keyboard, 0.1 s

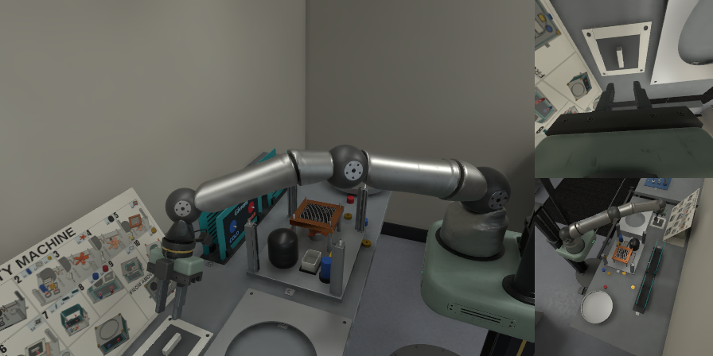R -235 559 521, -20 89 -41, 89 0 -45, 34. Base. Camera 671, -2 44 90, 100 5 0

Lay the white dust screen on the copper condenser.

> f10
